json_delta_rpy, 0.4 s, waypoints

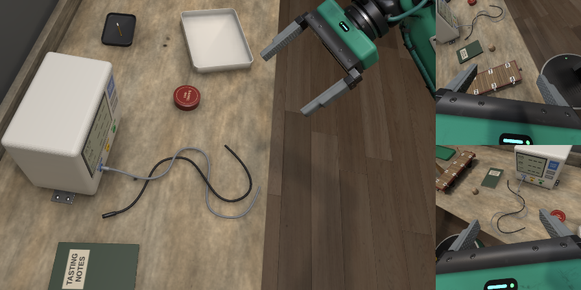R 396 -566 250, 67 39 -64, 52 -85 2, 110. L 514 4 240, -15 -73 -66, -83 46 -31, 110. Camera 525 -177 671, -6 -52 -85, -99 -7 11

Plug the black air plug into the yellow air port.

{"right": {"position": {"x": 70.6, "y": 45.9, "z": -54.1}, "rotation": {"roll": 1.4, "pitch": -1.7, "yaw": -2.7}, "grip": 0.56}, "left": {"position": {"x": 0.2, "y": -0.1, "z": -0.1}, "rotation": {"roll": -0.1, "pitch": -0.1, "yaw": 0.0}}}
